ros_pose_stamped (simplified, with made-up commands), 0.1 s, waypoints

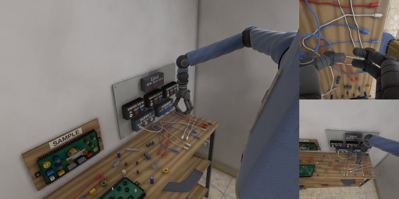R 659 -447 143, -8 11 -99, -98 14 9, 14, tips 0 -19 158, 15 17 160, -15 17 160. Base. Camera 113 538 750, 60 -70 -40, -77 -63 -6
pose: {position: {x: 0.6590, y: -0.4468, z: 0.1432}, orientation: {x: -0.650, y: 0.757, z: 0.068, w: 0.007}}
gripper: {position: 0.0137}
thumb: {thumb_x: 0.0000, thumb_y: -0.0190, thumb_z: 0.1581}
index: {index_x: 0.0152, index_y: 0.0172, index_z: 0.1605}
middle: {middle_x: -0.0152, middle_y: 0.0172, middle_z: 0.1598}
base: {forward: 0.0000, left: 0.0000, turn_left: 0.000}

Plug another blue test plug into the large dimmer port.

pose: {position: {x: 0.6089, y: -0.4541, z: 0.1316}, orientation: {x: -0.852, y: 0.516, z: 0.073, w: -0.046}}
gripper: {position: 0.0134}
thumb: {thumb_x: 0.0000, thumb_y: -0.0187, thumb_z: 0.1582}
index: {index_x: 0.0152, index_y: 0.0170, index_z: 0.1605}
middle: {middle_x: -0.0152, middle_y: 0.0178, middle_z: 0.1597}
base: {forward: 0.0000, left: 0.0000, turn_left: 0.001}
